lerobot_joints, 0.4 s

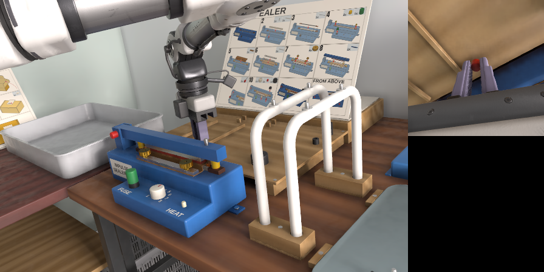R joints 45 96 -106 107 -89 73 89, 714 54 25, 0 0 -100, -46 -89 0, 14. Torso joints 662. Base. Camera 113 -474 328, 71 62 -33, 60 -78 -15
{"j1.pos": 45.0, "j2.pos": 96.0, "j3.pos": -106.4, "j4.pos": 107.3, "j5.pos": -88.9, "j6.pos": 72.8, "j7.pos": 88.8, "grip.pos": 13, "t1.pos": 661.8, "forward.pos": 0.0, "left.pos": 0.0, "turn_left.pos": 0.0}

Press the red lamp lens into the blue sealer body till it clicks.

{"j1.pos": 49.6, "j2.pos": 102.3, "j3.pos": -99.2, "j4.pos": 112.5, "j5.pos": -81.9, "j6.pos": 77.1, "j7.pos": 88.8, "grip.pos": 0, "t1.pos": 661.8, "forward.pos": 0.0, "left.pos": -0.1, "turn_left.pos": 0.0}
